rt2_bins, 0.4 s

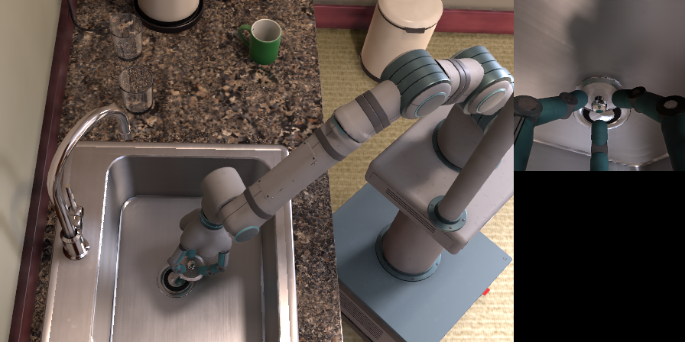R 282 652 773, 5 27 -96, -77 62 14, 36, tips 0 -27 179, 24 14 179, -24 14 179. Camera -185 1059 2274, 31 -40 -86, -70 -71 7

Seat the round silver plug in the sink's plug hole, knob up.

0 128 128 125 128 128 128 225 128 134 128 124 126 128 132 125 128
